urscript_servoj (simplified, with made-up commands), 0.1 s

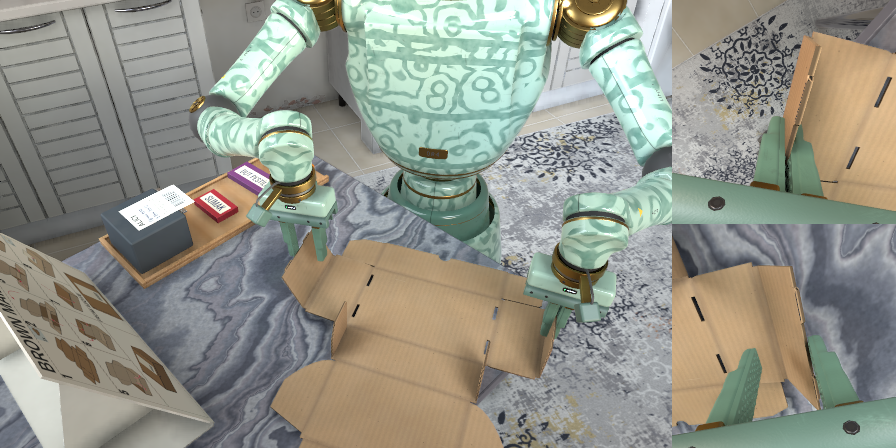R joints 69 30 -52 101 117 -138 114, 526 -151 85, 1 8 -100, -9 -99 -8, 40. L joints 59 34 -40 92 105 -132 80, 558 241 35, 1 -8 -100, -9 -99 8, 2. Torso joints 213. Base. Camera 1196 124 752, -72 -24 -65, -28 96 -5
right: servoj([1.2102, 0.5234, -0.9119, 1.7639, 2.0378, -2.4002, 1.9845])
right: rq_move(162)
left: servoj([1.0377, 0.5951, -0.7032, 1.6004, 1.8337, -2.3051, 1.3882])
left: rq_move(250)
set_torso([0.213])
set_base([0.000, 0.000, 0.0000])

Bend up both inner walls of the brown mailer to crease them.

right: servoj([1.2055, 0.5742, -0.9138, 1.8317, 2.0718, -2.3998, 2.0122])
left: servoj([1.0335, 0.6050, -0.7062, 1.6184, 1.8418, -2.3057, 1.3995])
left: rq_move(162)
